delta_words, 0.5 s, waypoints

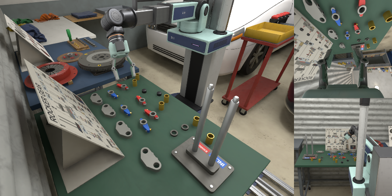R -94 328 589, 22 79 -56, 93 -1 36, 56. Camera 1264, -1 60 80, 100 2 0

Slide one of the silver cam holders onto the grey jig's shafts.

R left 104 down 44 near 11 tipnear 7 ccw 15 tipright 3
